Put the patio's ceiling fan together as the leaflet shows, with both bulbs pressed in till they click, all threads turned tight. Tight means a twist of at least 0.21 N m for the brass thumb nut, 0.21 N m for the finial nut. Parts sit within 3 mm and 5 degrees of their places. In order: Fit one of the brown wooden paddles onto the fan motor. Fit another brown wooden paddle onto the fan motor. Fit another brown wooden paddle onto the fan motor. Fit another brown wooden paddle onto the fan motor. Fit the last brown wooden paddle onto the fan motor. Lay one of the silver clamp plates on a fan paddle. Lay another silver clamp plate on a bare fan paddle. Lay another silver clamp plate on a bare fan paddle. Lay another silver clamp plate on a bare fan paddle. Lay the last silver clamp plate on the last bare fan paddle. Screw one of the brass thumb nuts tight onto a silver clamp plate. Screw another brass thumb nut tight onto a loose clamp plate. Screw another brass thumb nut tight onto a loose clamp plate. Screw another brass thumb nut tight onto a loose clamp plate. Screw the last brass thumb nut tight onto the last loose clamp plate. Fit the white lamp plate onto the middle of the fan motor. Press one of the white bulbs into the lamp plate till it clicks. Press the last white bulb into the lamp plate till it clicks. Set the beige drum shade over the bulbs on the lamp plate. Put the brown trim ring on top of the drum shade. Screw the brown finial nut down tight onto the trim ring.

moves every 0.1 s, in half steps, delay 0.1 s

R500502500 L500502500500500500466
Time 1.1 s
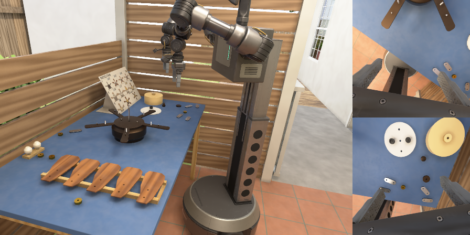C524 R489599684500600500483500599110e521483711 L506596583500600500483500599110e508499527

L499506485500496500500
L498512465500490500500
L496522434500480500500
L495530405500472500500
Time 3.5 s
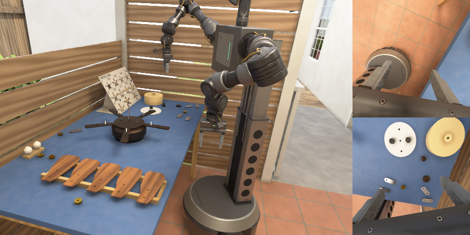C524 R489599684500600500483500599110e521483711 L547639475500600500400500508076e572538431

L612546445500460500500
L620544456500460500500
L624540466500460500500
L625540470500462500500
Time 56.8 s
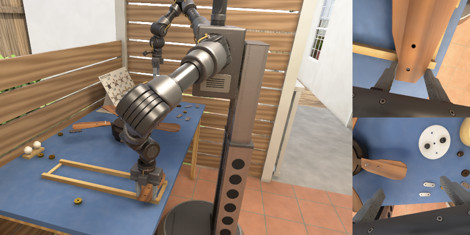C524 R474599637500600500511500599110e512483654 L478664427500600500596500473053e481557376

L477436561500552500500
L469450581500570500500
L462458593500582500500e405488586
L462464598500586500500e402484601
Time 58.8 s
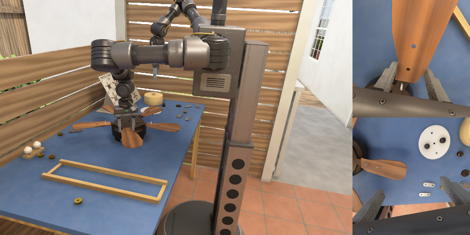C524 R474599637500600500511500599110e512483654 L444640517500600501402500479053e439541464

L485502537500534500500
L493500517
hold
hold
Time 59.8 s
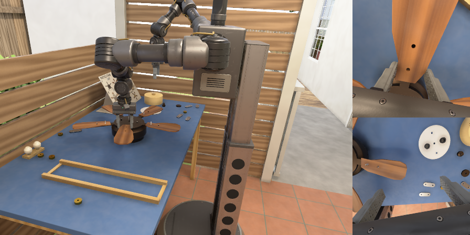C524 R474599637500600500511500599110e512483654 L442640522500600501400500494053e439540469

hold
L496504514498502501500
L493506530
L492508543
L492510543
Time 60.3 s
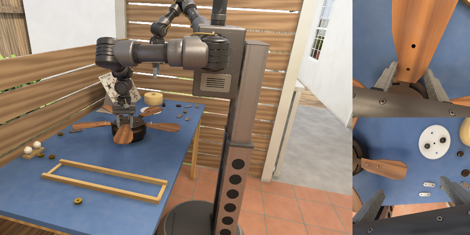C524 R474599637500600500511500599110e512483654 L442640524500600500400500495053e440541472

L495514534
L498520518
L498524505
L500526500
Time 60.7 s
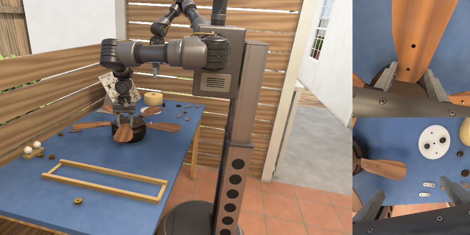C524 R474599637500600500511500599110e512483654 L440643531500600500400500495053e442544479

L500526500
L500526500500502500500
L500526500
L500524500
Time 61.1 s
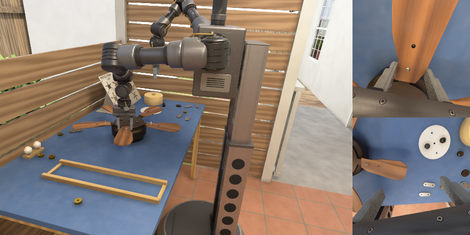C524 R474599637500600500511500599110e512483654 L440647531500600500400500495053e442546479

L500516500
hold
hold
L502502499500500500517
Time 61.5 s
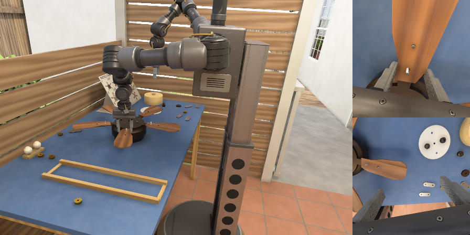C524 R474599637500600500511500599110e512483654 L440650531500600500400500496053e443548480

hold
hold
hold
L499498498
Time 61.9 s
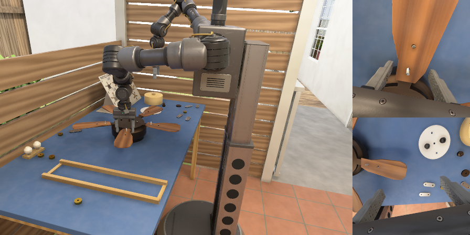C524 R474599637500600500511500599110e512483654 L440650531500600500400500496070e443548480

L500480500
L499456496
L500432483
L501422460
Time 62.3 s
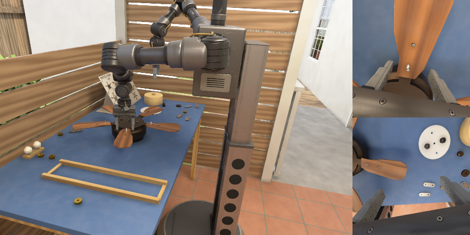C524 R474599637500600500511500599110e512483654 L440645531500600500400500496070e442546479

L502430425
L502442396
L502450377
L501452373e493446375
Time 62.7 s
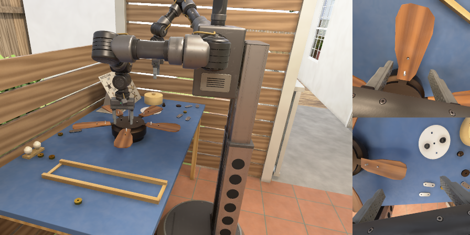C524 R474599637500600500511500599110e512483654 L441632516500600500400500496070e439535465

L501452373
L503452372
L506454375
L503452374
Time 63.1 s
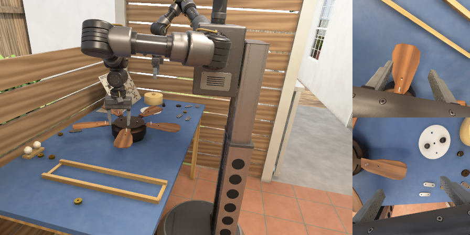C524 R474599637500600500511500599110e511482654 L441622491500600500400500496070e439526441

L501452375
L501452375
L504452376e562462379
L504452376e572462382
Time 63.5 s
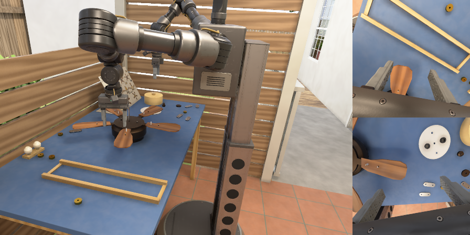C524 R474599637500600500511500599110e511482655 L441612467500600500400500496070e446518416

L503454380e577470391
L503456391e575474404
L502468415
L501478441
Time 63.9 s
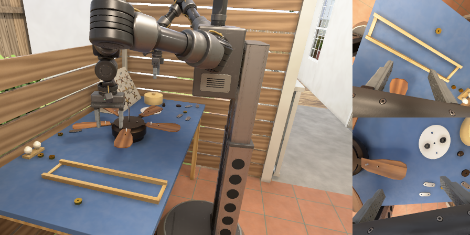C524 R475599637500600500511500599110e512483654 L442602444500600501400500496070e463512391

L500490468
hold
hold
hold
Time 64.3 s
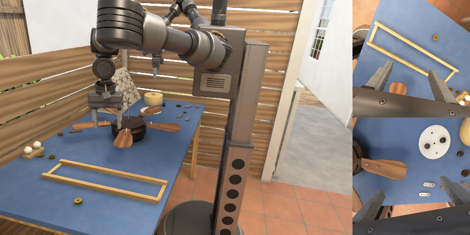C524 R474599637500600500511500599110e512483654 L442601440500600500400500496070e466512388

hold
hold
R502500506
R505498515503498501500
R511496526503498503500
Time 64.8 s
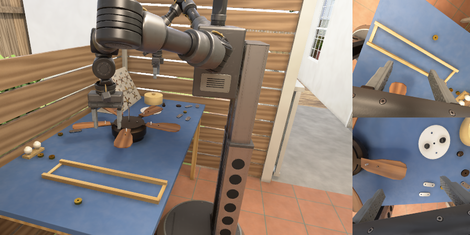C524 R475599638500600500511500599110e512483654 L442601440500600500400500496070e466512388

R517492537506496504500
R524490545506494504500
R529490553508492504500
R537492559508492504500
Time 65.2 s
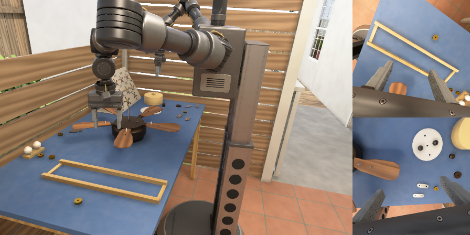C524 R478597645497600503508497600110e519482657 L442601440500600500400500496070e466512388

R542492562510490503500
R551496561510488503500
R556502559509484501500 L500502500
R561510553506482500500e578522524
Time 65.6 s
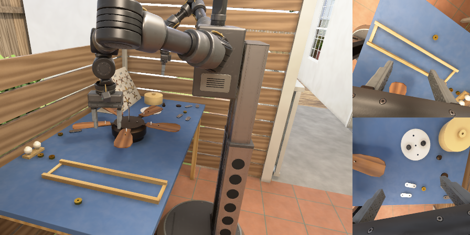C524 R488595658494599509499491600110e535484662 L442601440500600500400500496070e466512388

R564518546504480499500e583534526
R565526537502478499500e583544526
R564536527501474497500e576550525
R560542513501470496500e570558525
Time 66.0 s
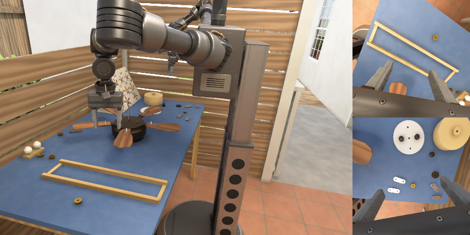C524 R498599665493599510487490599110e547489665 L442601440500600500400500496070e466512388

R553550501498466494500e559568524
R545554491496462495500e550572521
R537558483496458495500e541574520
R528560476496454495500e527574518
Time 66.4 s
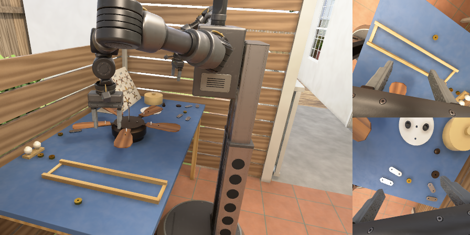C524 R508608665494600506464492593110e560501670 L442601440500600500400500496070e466512388

R519558468494450496500e516578516
R513556464494448494500e505576515
R503552461494446496500e498574513
R497546461497446497500e487566511
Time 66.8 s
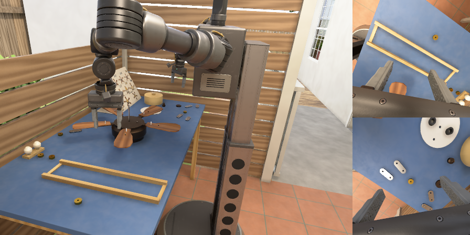C524 R512619659496600501435497576110e564516673 L442601440500600500400500496070e466512388

R491540463497446497500e482558510
R490536465499448496500e474550509
R488530470499450498500e471546508
R486524473501454497500e475534507
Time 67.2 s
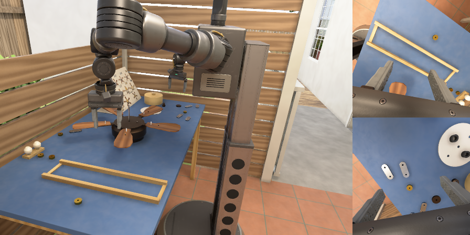C524 R510626652498600498413499549110e560527675 L442601440500600500400500496070e466512388

R487518479502458499500e472526505
R489516480502462499500e473522503
R489512487502468499500e477518501
R490510489502474499500e480514503
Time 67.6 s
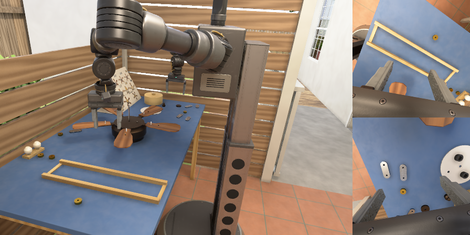C524 R508629648499600499403500523110e555533676 L442601440500600500400500496070e466512388

R491506492502480499500e484508501
R496506495502486499500e488506502
R497504499
hold
